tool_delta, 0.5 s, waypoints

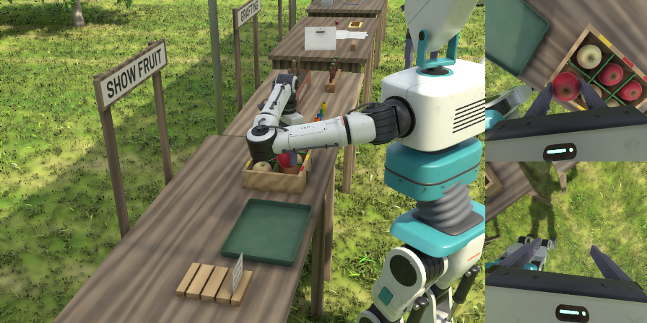R 624 599 1928, 0 100 0, 82 0 57, 128. L 113 811 1631, 0 100 -1, -48 1 88, 66. Base. Camera 926, -2 45 89, 100 4 0

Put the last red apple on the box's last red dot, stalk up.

R500500500500500500500 L492510500499500500495 B500500500
